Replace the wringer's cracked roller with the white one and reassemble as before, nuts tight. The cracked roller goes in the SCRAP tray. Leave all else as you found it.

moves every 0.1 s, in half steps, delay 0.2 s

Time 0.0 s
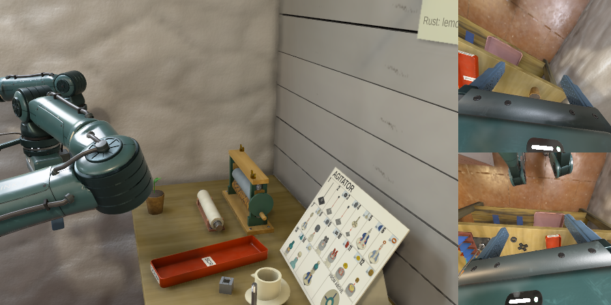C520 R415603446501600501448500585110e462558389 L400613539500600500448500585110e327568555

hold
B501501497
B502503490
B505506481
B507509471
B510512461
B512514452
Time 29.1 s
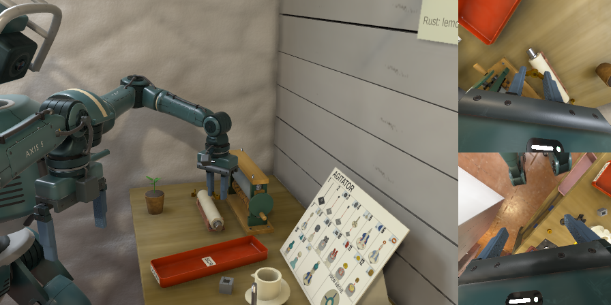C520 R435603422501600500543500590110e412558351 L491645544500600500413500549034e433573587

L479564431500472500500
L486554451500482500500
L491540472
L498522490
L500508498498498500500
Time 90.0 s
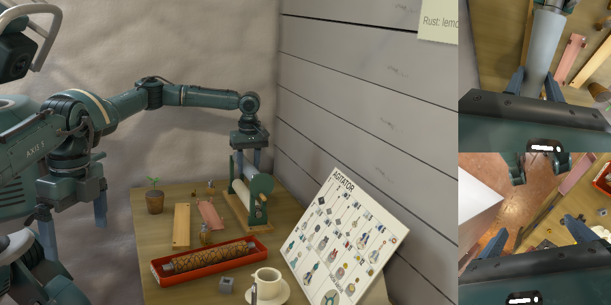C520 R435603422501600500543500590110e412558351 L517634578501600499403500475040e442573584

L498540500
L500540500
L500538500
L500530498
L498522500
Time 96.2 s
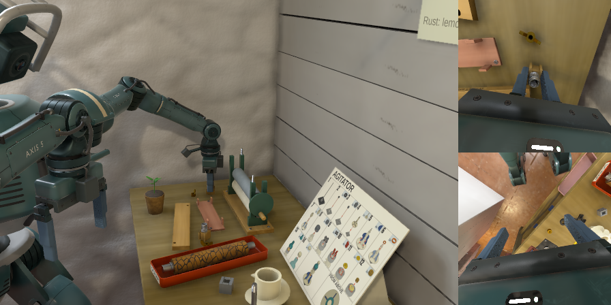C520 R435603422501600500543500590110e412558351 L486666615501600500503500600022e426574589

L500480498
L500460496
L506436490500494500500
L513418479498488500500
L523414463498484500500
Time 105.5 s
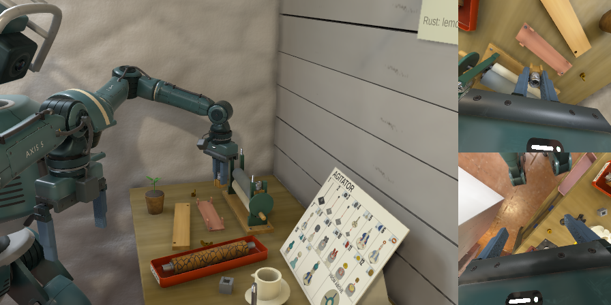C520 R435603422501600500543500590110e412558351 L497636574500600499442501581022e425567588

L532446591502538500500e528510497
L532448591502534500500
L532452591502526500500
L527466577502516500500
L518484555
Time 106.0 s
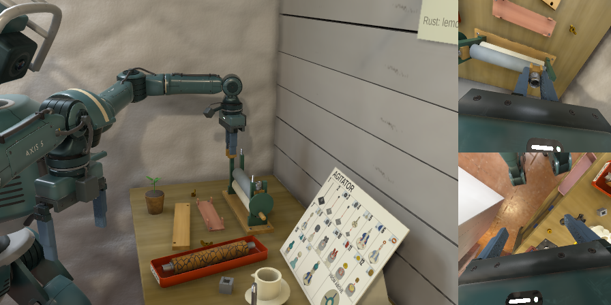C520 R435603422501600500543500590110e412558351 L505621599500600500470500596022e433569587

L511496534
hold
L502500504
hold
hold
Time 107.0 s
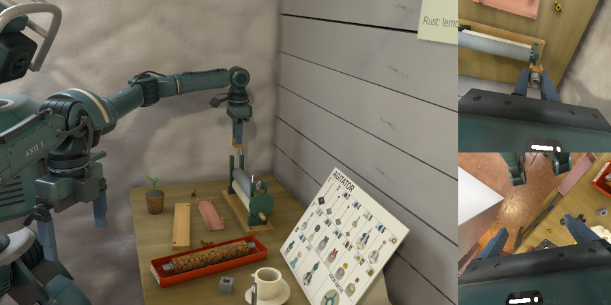C520 R435603422501600500543500590110e412558351 L509622610500600501475499597022e438571586

L500550500500500500500
L500550500
L500548502
L500536502
L500522500
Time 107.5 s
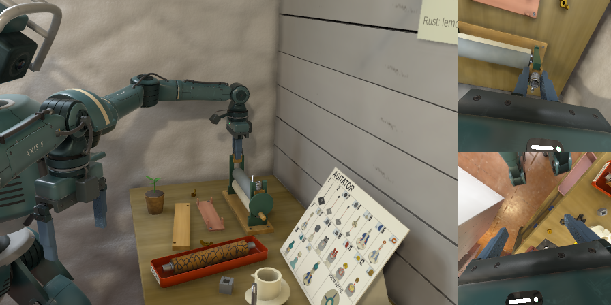C520 R435603422501600500543500590110e412558351 L509636610500600500475500597022e439572585

L500510500
hold
hold
L500504500500500500537
hold
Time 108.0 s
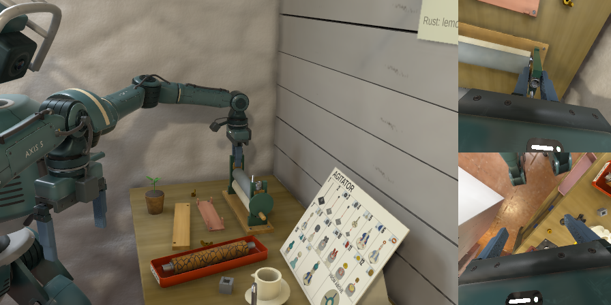C520 R435603422501600500543500590110e412558351 L509640610500600500475500597022e439572585

hold
hold
hold
hold
hold
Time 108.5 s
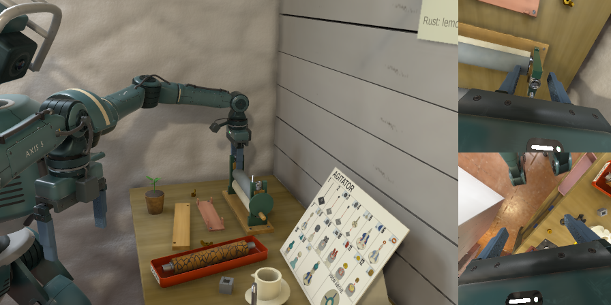C520 R435603422501600500543500590110e412558351 L509640610500600500475500597059e439572585

hold
L498488500
L498468498500498500500
L494446490500488500500
L487430478500476500500
L477434463500468500500
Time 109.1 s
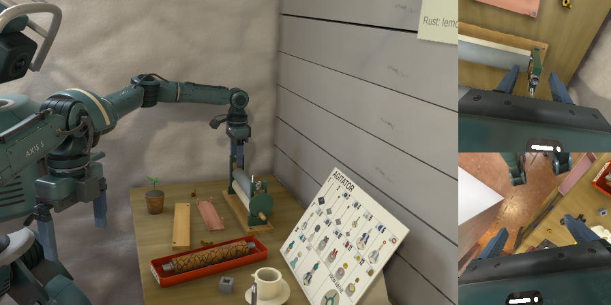C520 R435603422501600500543500590110e412558351 L508634609500600500472500596059e437571586

L466456445500464500500e448482510
L461482435500462500500e450488510
L457502432498462500500e450488508
L457518432498462500500e454482504
L457528432498462500500e462484501
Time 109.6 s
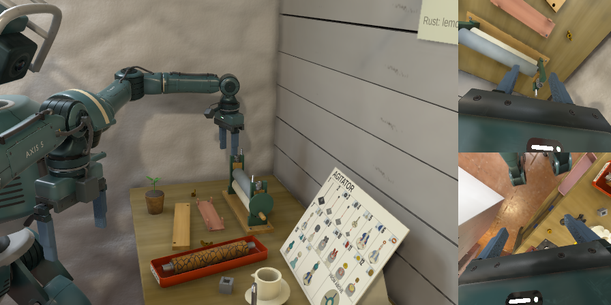C520 R435603422501600500543500590110e412558351 L500625594501600500443500582059e425566588

L459534434498462502500e468492501
L461538435498462500500e474488499
L462542437498462500500e478490499
L462542437500462500500
L466544439500462500500
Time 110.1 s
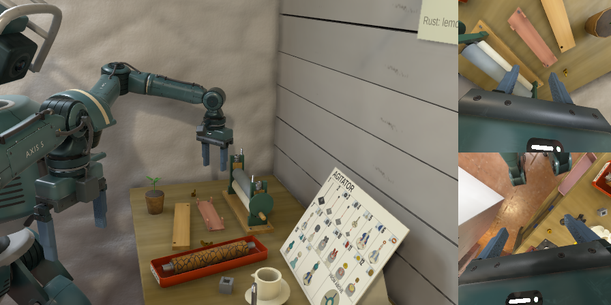C520 R435603422501600500543500590110e412558351 L488634577500600499418501557059e416563588

L464546441498462500500
L464546441498462500500
L464546441500462500500
L466548439500462500500e510504502
L464548439498462500500e514510501
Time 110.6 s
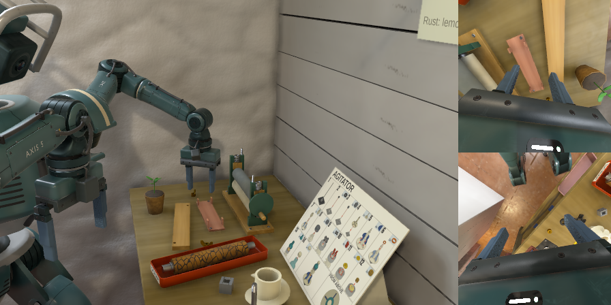C520 R435603422501600500543500590110e412558351 L478646561501600499403501526059e415561588

L464546439498462500500
L462548437500466500500
L466544443500474500500
L474534457500484500500
L485522475
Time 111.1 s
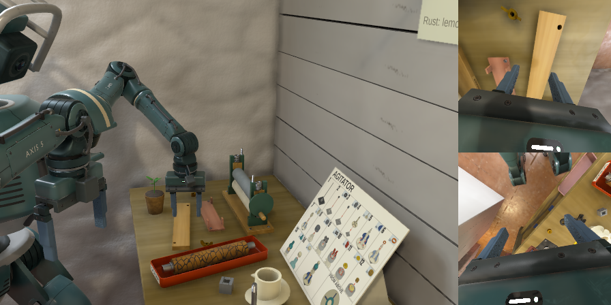C520 R435603422501600500543500590110e412558351 L468658544500600499400500495059e422563588

L494510488
hold
hold
hold
L499500524
L498504550
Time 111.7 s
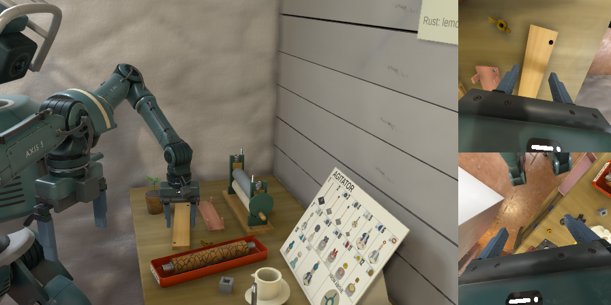C520 R435603422501600500543500590110e412558351 L466661541500600499400500492059e424565588

L495514568
L495526568500502502500e476492501
L498534546
L501534518500500500500
L500522504
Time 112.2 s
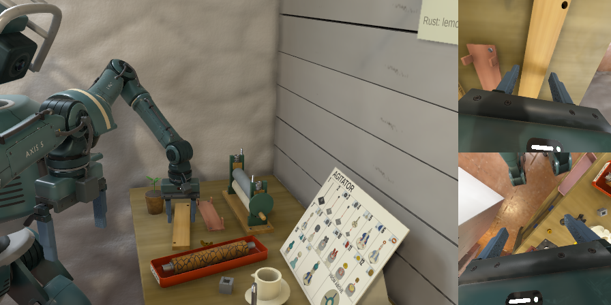C520 R435603422501600500543500590110e412558351 L466666555500600499400500493059e419562588

hold
hold
hold
L500500500500500500460
L500500500500500500460
L500500500500500500460
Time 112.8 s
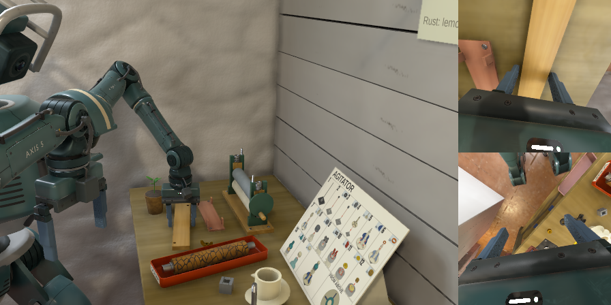C520 R435603422501600500543500590110e412558351 L466669556500600499400500493054e421563588

L500500500500500500490
L500500500500500500490
L500500500500500500490
L500490500
L502470500
L504444500
L508420502
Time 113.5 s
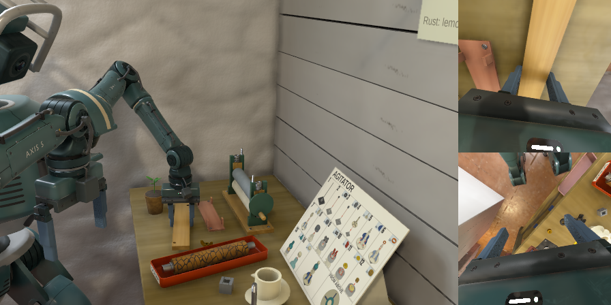C520 R435603422501600500543500590110e412558351 L466667556500600499400500493048e419562588

L514406507e448480496
L523402513
L535406517
L545412522
L557420528
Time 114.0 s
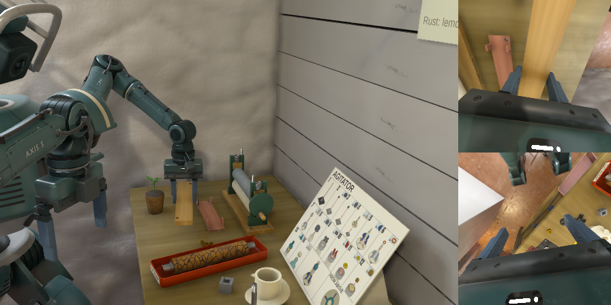C520 R435603422501600500543500590110e412558351 L470645558500600499400500493048e409557587

L567430533
L575442537500496500500e546520506
L580454541500490500500
L586464543502484500500
L590474545502480500500
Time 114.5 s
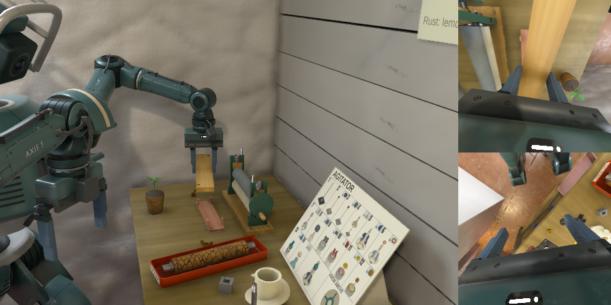C520 R435603422501600500543500590110e412558351 L487626566500600499400500491048e418560588

L590482545502480498500
L586488545502484498500
L573496537502490498500
L553502526
L531502517
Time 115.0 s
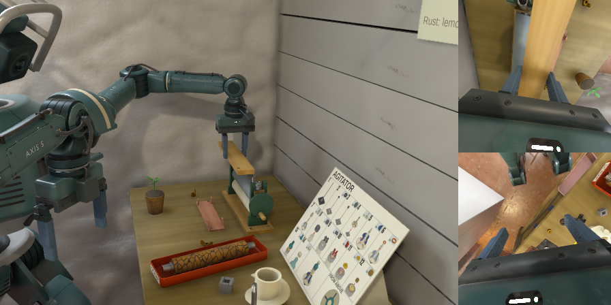C520 R435603422501600500543500590110e412558351 L510620578500600499403500476048e437568586

hold
L502500502
hold
hold
L500510500
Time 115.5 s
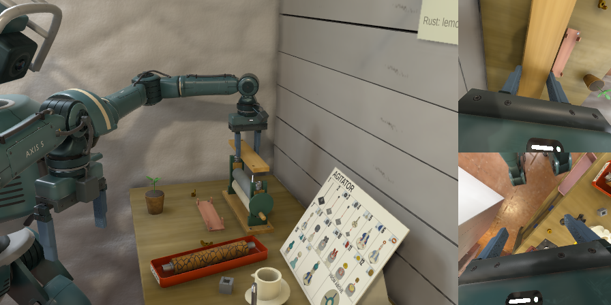C520 R435603422501600500543500590110e412558351 L516621581501600500403501475048e441570585

L500520500
L500522500
L500518500
hold
hold
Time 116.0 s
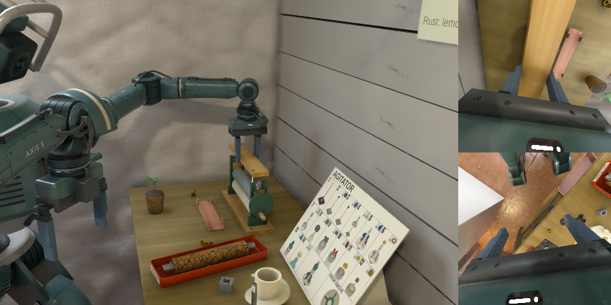C520 R435603422501600500543500590110e412558351 L516625581501600500403501475048e441570585

L500500498
hold
L500502500
L500510500
L500520500
L500522500
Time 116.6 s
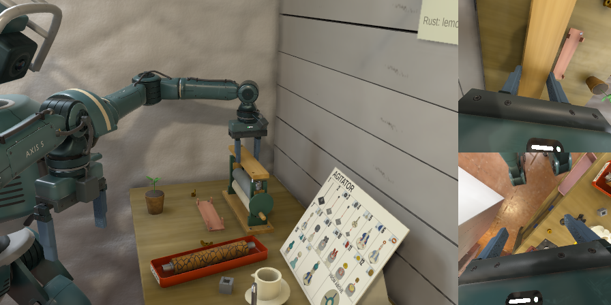C520 R435603422501600500543500590110e412558351 L516627581501600500403501475048e441570585

L500518500
hold
hold
hold
L500504502500500500511
hold
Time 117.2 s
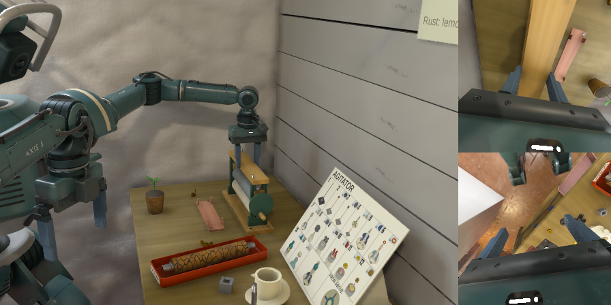C520 R435603422501600500543500590110e412558351 L516630581501600500403501475048e441570584

hold
hold
L500486500
L500466500
L494450488
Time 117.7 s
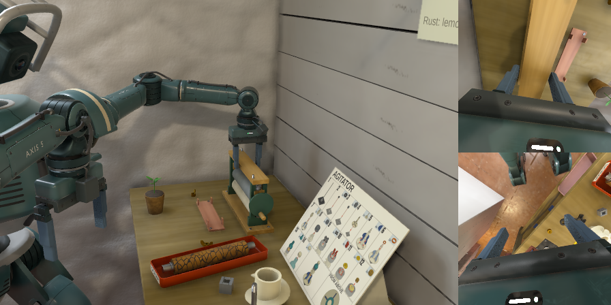C520 R435603422501600500543500590110e412558351 L516631581501600500403501475059e441570584

L483446469
L468462443500502502500
L455488420500506502500e472488507
L448512408500514500500e470488507
L446526406498522500500e472492507
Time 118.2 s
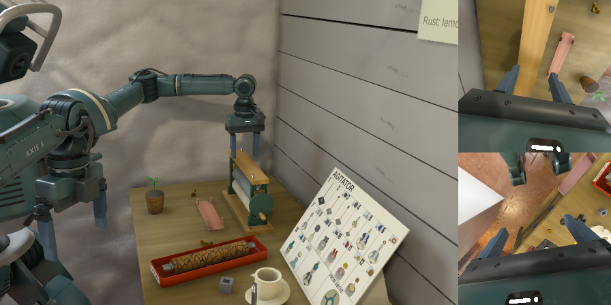C520 R435603422501600500543500590110e412558351 L511620573500600500403500476059e436567586

L446534408498528500500
L448542408498530500500
L450548410500530502500
L453554414500532502500
L455564422498532500500
